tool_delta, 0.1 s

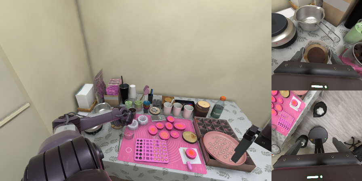R 257 265 103, 0 100 0, 59 0 -81, 110. L -138 684 665, -43 69 58, 81 0 59, 83. Camera 728, 0 53 85, 100 0 0

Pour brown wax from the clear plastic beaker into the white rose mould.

R500500500500500500500 L500500501500500500497
